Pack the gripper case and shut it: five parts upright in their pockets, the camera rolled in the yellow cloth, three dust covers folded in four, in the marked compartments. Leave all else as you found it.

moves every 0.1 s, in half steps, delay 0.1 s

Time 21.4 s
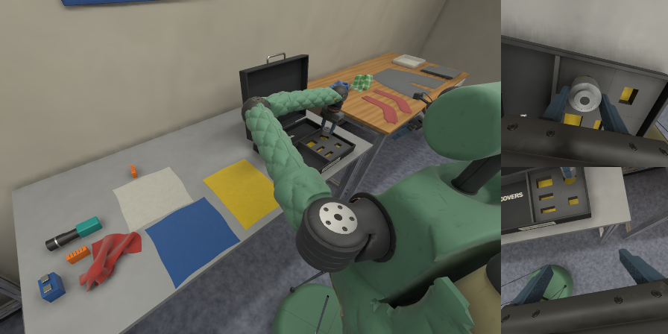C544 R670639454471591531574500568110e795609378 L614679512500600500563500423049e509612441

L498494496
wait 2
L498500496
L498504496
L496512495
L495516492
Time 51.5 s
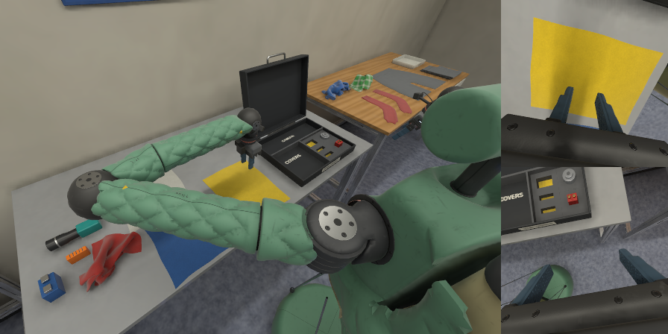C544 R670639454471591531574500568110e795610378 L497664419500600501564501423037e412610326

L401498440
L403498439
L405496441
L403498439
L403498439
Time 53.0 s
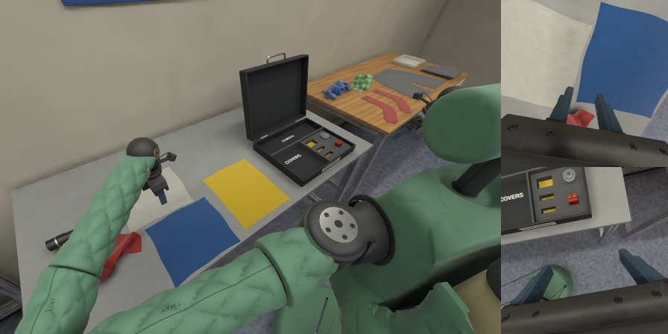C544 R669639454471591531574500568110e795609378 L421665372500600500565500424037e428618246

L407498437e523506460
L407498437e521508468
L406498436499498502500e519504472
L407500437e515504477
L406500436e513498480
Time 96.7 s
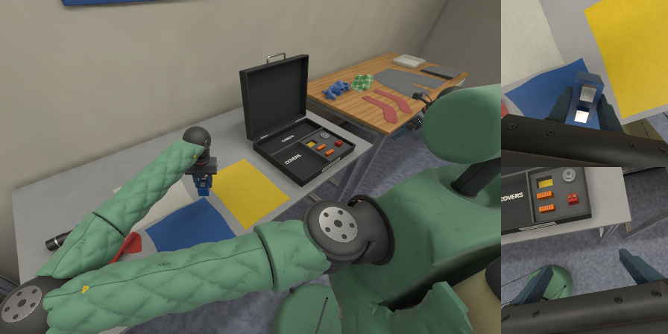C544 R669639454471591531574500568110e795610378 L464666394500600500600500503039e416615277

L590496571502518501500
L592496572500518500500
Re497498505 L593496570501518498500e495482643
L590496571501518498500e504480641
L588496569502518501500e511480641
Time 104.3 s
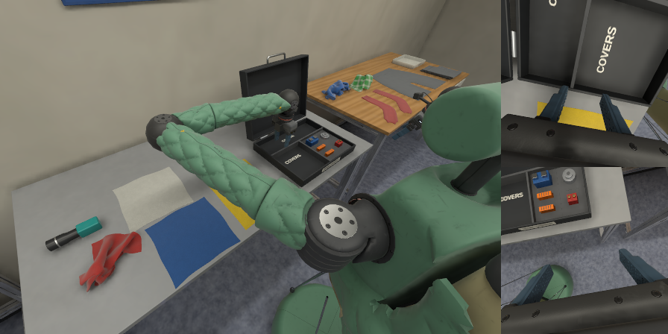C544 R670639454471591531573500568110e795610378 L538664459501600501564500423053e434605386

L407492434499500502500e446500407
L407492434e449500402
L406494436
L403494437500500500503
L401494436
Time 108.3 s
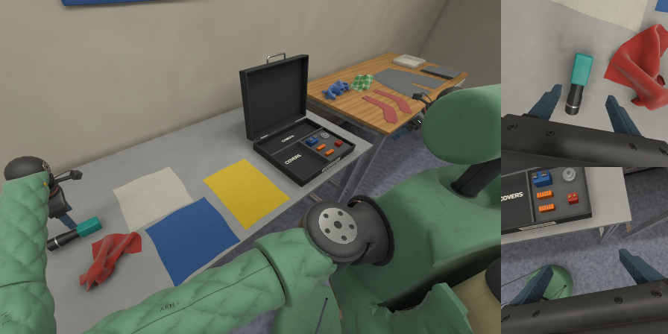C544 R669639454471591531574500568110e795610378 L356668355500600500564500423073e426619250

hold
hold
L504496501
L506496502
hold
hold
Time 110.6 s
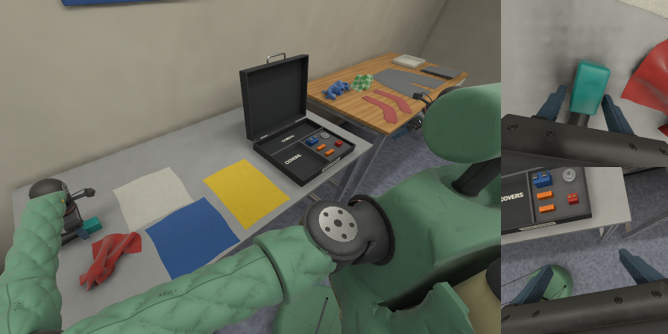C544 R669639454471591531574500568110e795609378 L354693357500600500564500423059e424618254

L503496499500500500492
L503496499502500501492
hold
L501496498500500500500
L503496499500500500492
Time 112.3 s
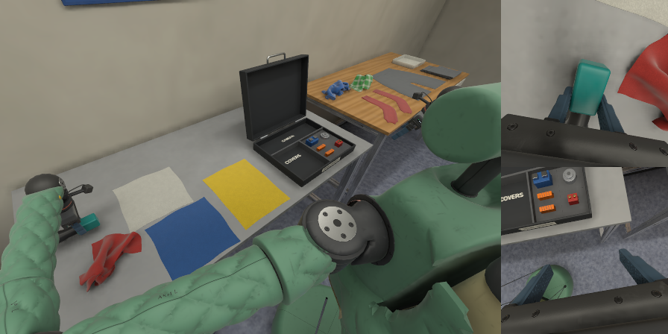C544 R669639454471591531574500568110e795609378 L354684357500600500564500423040e425618253

L534426510
L556444520
L577464529
L587480531e501504498
L591490533
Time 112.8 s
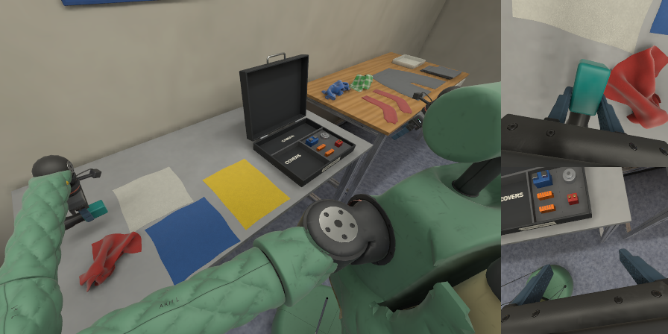C544 R669639454471591531574500568110e795609378 L370672363500600500564500423040e426618250

L592494534
L592496534e497496505
L592494534e496500507
L592494534e494506513
L592492534
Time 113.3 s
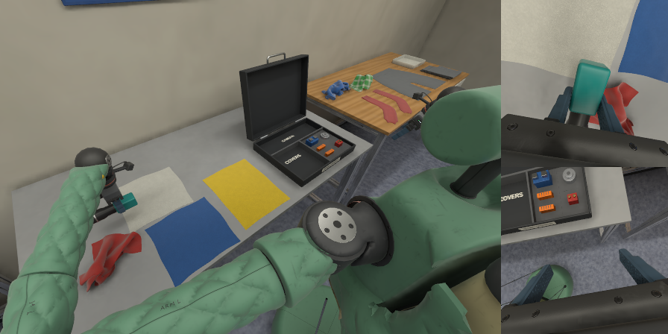C544 R669639454471591531574500568110e795610378 L393672372500600500564500423040e426619250

L592494534
L592496531
L592494534e487502527
L592494534
L592494534
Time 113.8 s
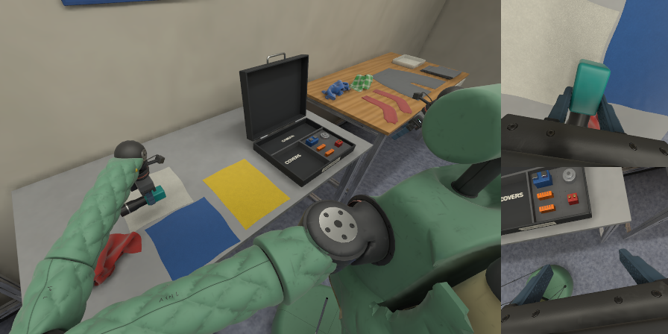C544 R669639454471591531574500568110e795610378 L417671381500600500564500423040e424618255

L592496531
L592496531
L594496532e481500547
L594496532
L591496533
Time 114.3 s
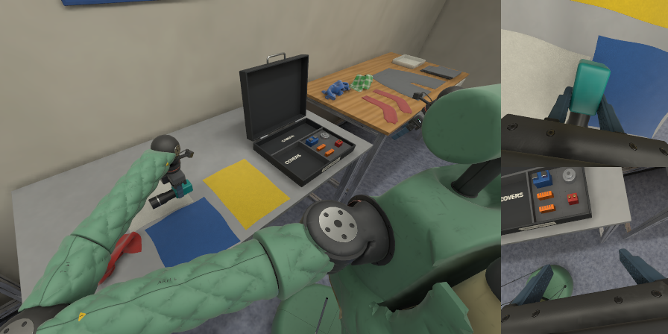C544 R669639454471591531574500568110e795610378 L441672390500600500564500423040e419617266

L592496531
L594498532
L592498531
L592500531
L593498530
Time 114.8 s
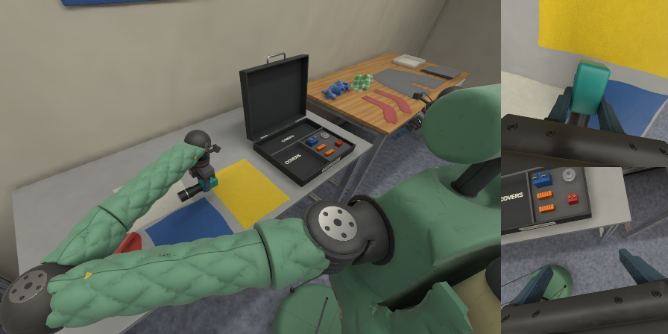C544 R669639454471591531574500568110e795610378 L465672399500600500564500423040e414614283

L593498530
L593500530
L592502531
Re497498505 L592502531e494488608
L591502528e499484612
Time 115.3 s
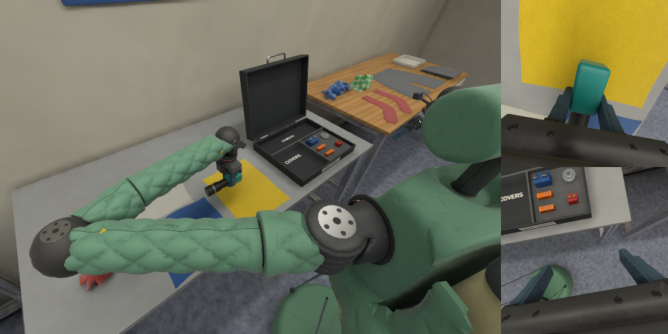C544 R670639454471591531574500568110e795610378 L487674407500600500564500423040e412613303

L589500529
L585510527
L577520524
L550534516
L524546506
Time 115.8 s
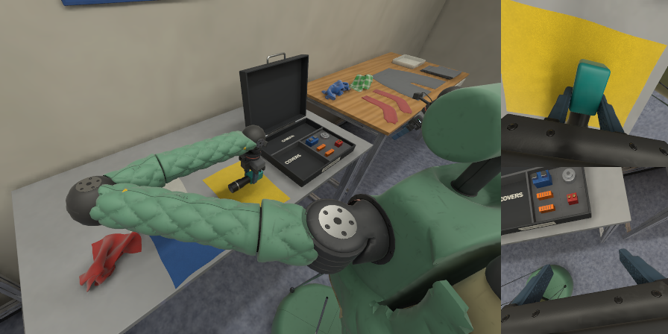C544 R670639455471591531573500568110e795610378 L509679414500600500564500423040e413612333

L506550499e503512521
L501548496e503510514
L498536499
L498524499
L498514499
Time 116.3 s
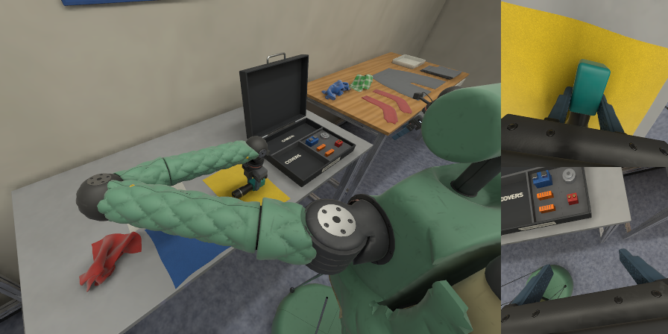C544 R670639454471591531574500568110e795610378 L510690414500600500564500423040e414615336

L499506497
hold
hold
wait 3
L497498498
hold
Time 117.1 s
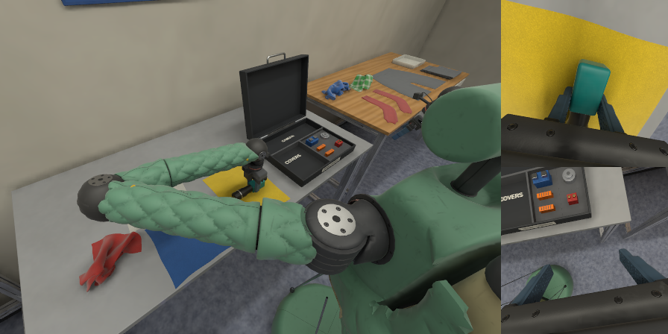C544 R670639454471591531574500568110e795610378 L510692414500600500564500423040e414615335

hold
hold
L499498497500500500515
hold
hold
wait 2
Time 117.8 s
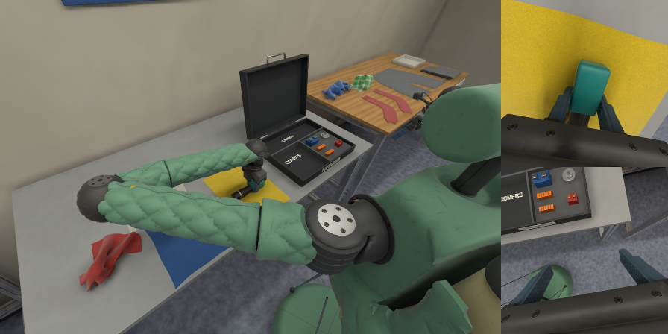C544 R670639454471591531574500568110e795610378 L510692414500600500564500423040e414616335

hold
hold
hold
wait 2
L498486499
L496470502
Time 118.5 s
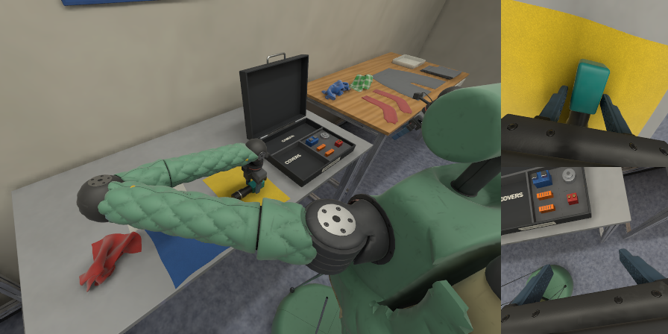C544 R670639454471591531574500568110e795610378 L510691414500600500564500423055e414615335

L495446504
L493428507
L492414509
L492412509e498472499
L493414507e501468503
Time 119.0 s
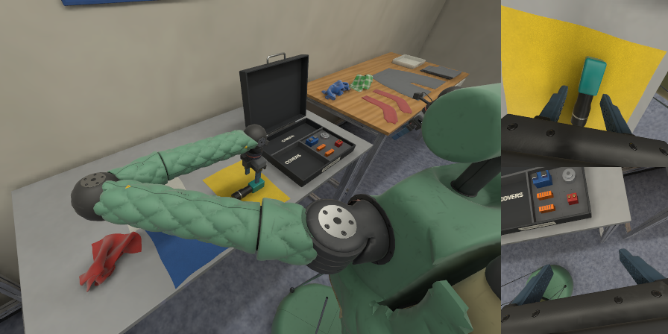C544 R670639454471591531574500568110e795610378 L508673417500600500564500423055e413610333

L493420507e501474506
L494438506e501478506
L496462502e499488504
L497480501
hold
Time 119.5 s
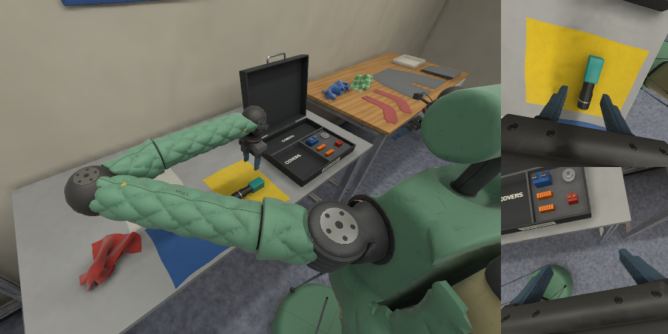C544 R670639454471591531574500568110e795610378 L507659418500600500564500423055e414605333

hold
hold
hold
B497505506
B491515518
B485526530
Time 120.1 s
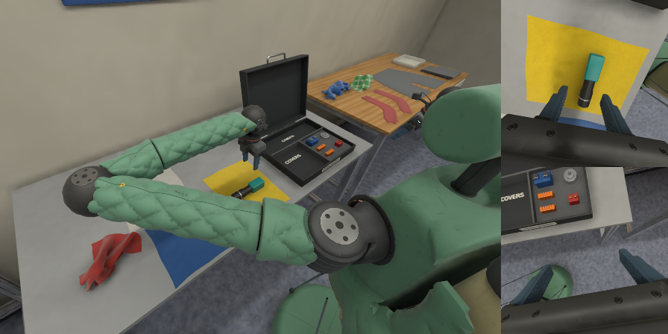C544 R665640454470591530572501570110e791610380 L503659414499600499565500424055e411605326

B479535540
B473544551
B468550559
B465555565
L504496498 B464557568
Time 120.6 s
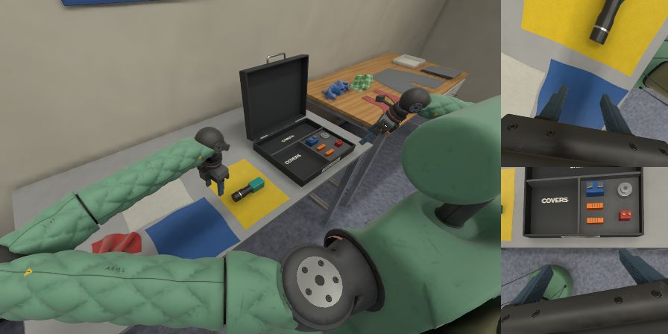C544 R617639441465591524558500582110e756610392 L465659372500600500578500438055e392605268

B464557568
B466553563
B468550560
B474542550
B479535541
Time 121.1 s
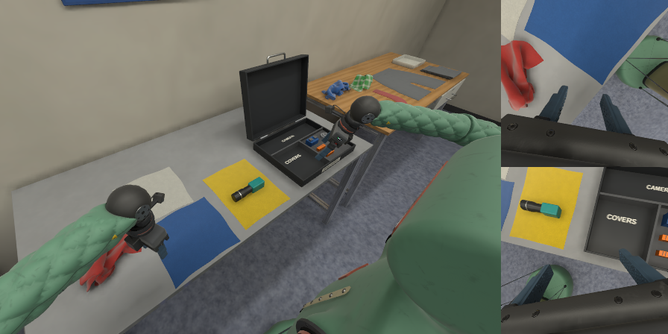C544 R566639415461591516538500592110e712610399 L433659314500600500590500457055e385605198

B485524528
B492512515
hold
hold
hold
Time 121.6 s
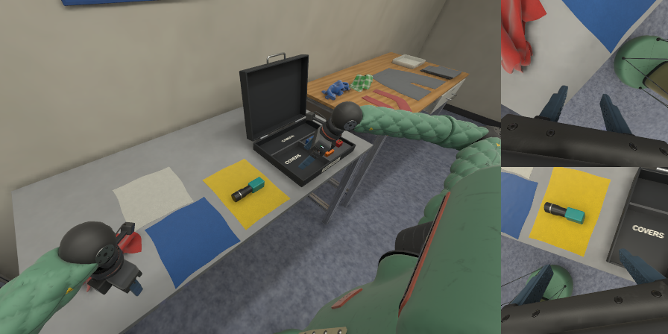C544 R555640409460591514533500594110e702610399 L428659301500600500592500461055e385605182

hold
hold
hold
hold
hold
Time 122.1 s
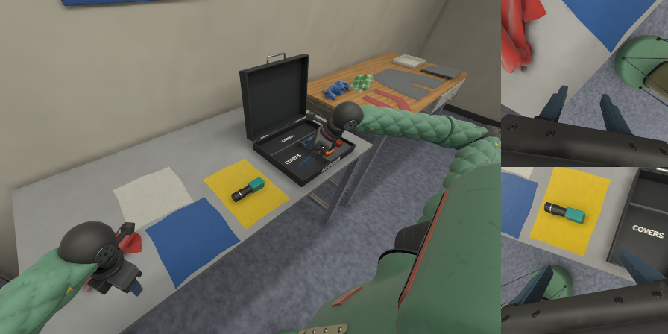C544 R555639408460591514533500594110e702610399 L428659300500600500592500462055e386605181

R501500498498504499500 L507498504500502500500
R501502498496512499494 L514500511
R500506500493522500500 L524502525503506499500
R499508502491528499489 L534504536504510498497
R497510501489532498500 L541504543502510497500
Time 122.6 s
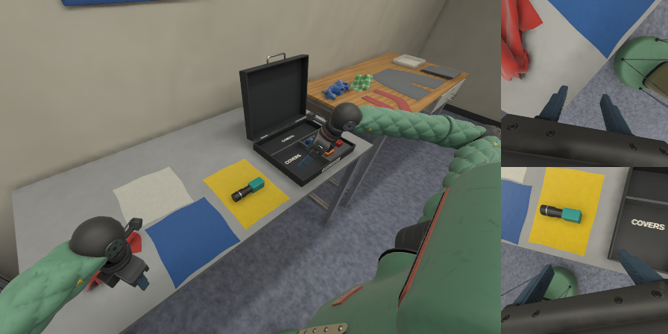C544 R555641409463592515546504588099e700609400 L433660306501600501590500457055e383605189

R497512501489536498495 L543504544501510498500
R499512502488536497500 L543504544503510499500e485492574
R500512500488536497495 L543504544504512498497e487492571
R498510499489536498500 L543502544504512498500e489496572
R498512499489536498496 L543504544504510498500e491500573
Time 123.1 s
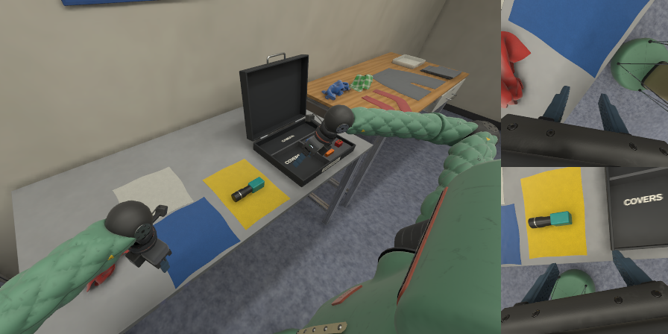C544 R555645410469594516570511570089e697608403 L443662317502600502586499449049e380603203

R498512499489536498500 L543504544504510498500e492502571
R498510499488536497495 L543504544504512498496e496502576
R498510496487536498500 L543504544504512498500e497504574
R498512496487536498495 L541506543504510498500e499502571
R499512497489536498500 L543504544504510498500
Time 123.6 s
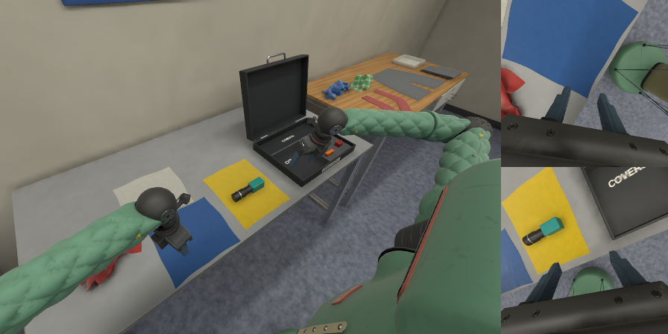C544 R554649410477596514591516538075e692607407 L455664331504600505580499440045e379603226

R498510499489536498495 L543502544504510498497
R497512498488536497500 L544504543502512497500
R495512497488536497495 L543504544504512498500
R497510498489536498500 L541504543504510498500
R498510496488536500496 L544506543504510498497e511506571
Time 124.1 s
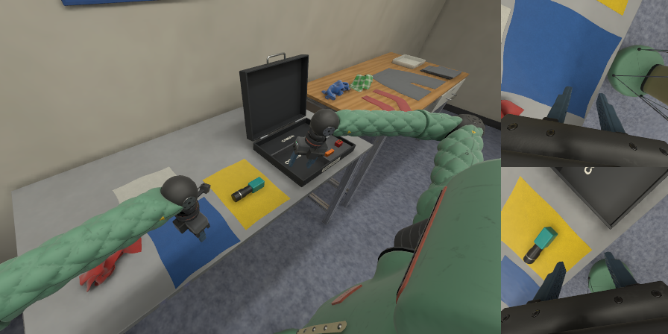C544 R554653410483598510599516505065e688606411 L466665343507600507574499433042e380604244

R498510496487536498500 L544508543504512498500e512504570
R498512496488536497495 L544510543504512498500e515506569
R496512495489536498500e480494513 L543514540504510498500
R496510495489536498495 L544514538504510498497
R496508495489536498500 L542516534504510498500
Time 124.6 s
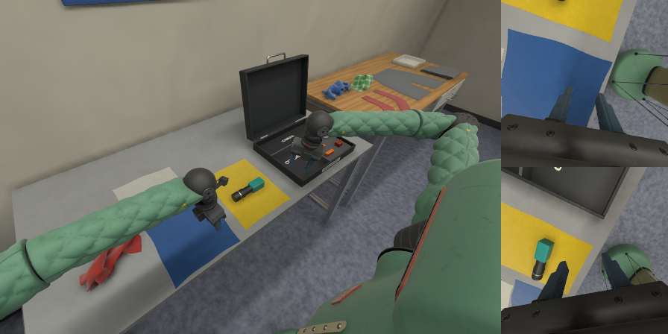C544 R553656410487599504595513470051e686605413 L478669355510599508567500426036e384605261

R496512495487536498495 L540518533503510499500
R496510495487536498500 L538518530
R498510496488536497495 L534516525
R496512495489536498500 L529518521501500498500
R496510495489536498495 L527518520
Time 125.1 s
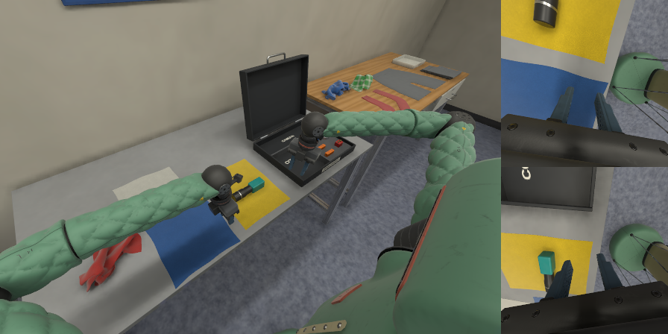C544 R552660410489599497582507443041e684606414 L487674362510599509564500423036e387608272

R496510495489536498500 L530520520
R493514496488532500500 L531520518
R489534495493520500500e481500511 L530522517
R483556494496510499500 L530522517
R478566490 L530524517e519512541
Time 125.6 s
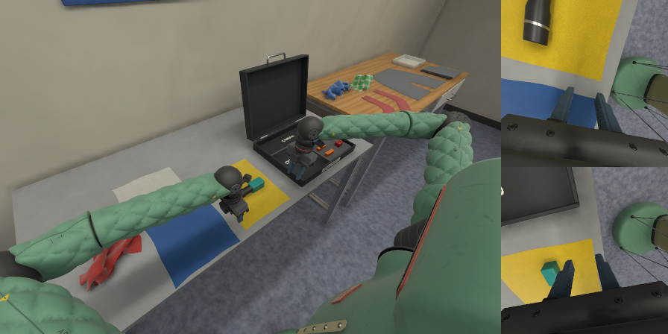C544 R550667409489599491564500423036e682607415 L495680368511599509564500423036e391612282

R476570489 L528526516
R477568487 L529524514
R481562485 L526522512
R484546487e472504518 L521516509
R491528492e475502512 L511508505
